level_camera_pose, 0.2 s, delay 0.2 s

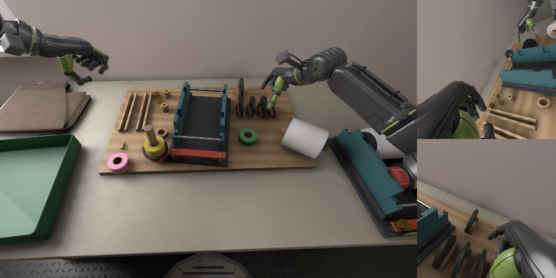R 199 442 538, -34 94 -1, -4 0 100, 60, tips 16 -4 125, 15 98 125, 6 43 74, -10 40 66, -22 39 59. L -305 325 469, 18 98 7, -69 18 -70, 11, tips 17 -28 106, 18 -66 107, 6 -43 74, -10 -40 66, -21 -39 59. Base. Head 0 52. Camera 545, 0 79 62, 100 0 0
R550611384466594499496500600060t500500500i500500500m500500500r500500500l500500500 L424581367518598507431518430011t500500500i500500500m500500500r500500500l500500500 B500500500 E500500

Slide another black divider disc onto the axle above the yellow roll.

R550620384466594499496500600060i500501500 L424581367518598507431518430012t500501500i500499500
